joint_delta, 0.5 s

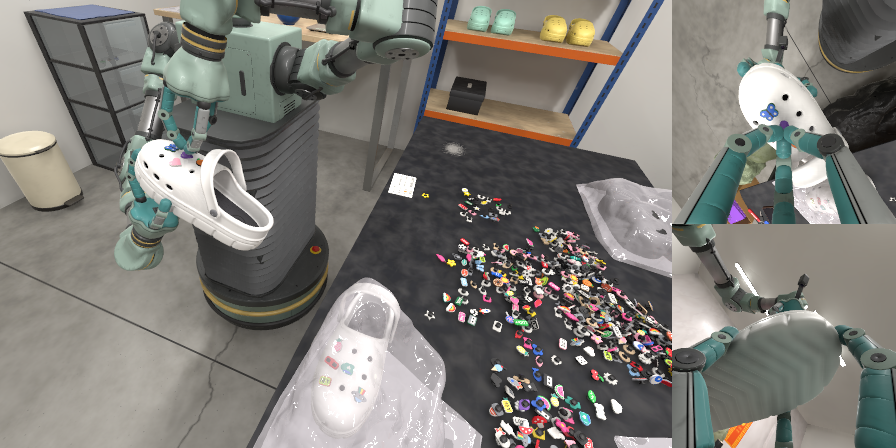R joints 43 -3 -56 56 -24 97 81, 465 127 232, -17 48 86, 87 -33 35, 117, tips 0 -64 148, 58 34 148, -59 34 148. L joints -49 133 73 111 146 -90 82, 450 175 311, 16 -27 -95, -98 6 -18, 1, tips 0 8 147, 8 -4 147, -7 -4 148. Torso joints 167. Camera 847 579 583, -73 -24 -64, -36 93 7

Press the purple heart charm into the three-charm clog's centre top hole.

R500499500500500501499485t498536497i469483499m545469493 L494501498504490510500499t500495498i493504497m507504497
